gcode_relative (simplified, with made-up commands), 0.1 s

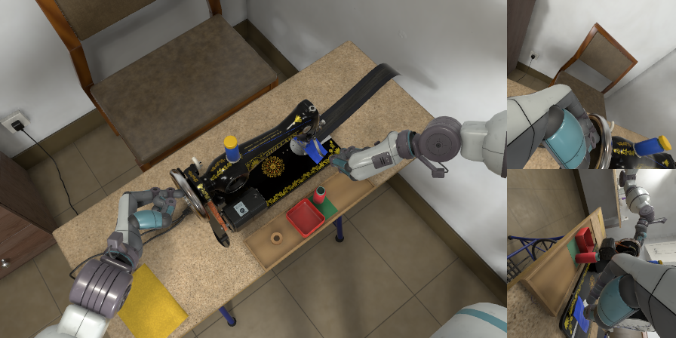R 589 -366 830, 70 0 -71, 2 100 3, 0, tips 21 46 153, 25 70 155, 9 55 92. L 697 30 952, -1 -92 -38, -95 -11 30, 0, tips 30 -54 100, 27 -51 150, 8 -54 93. Base. Camera 324 61 1800, 35 -21 -91, -59 -81 -3

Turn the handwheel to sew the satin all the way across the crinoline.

T1 G91 G1 X0.0 Y0.0 Z0.0 A0.0 B0.0 C0.0 S0.3
T2 G91 G1 X11.0 Y0.1 Z-18.4
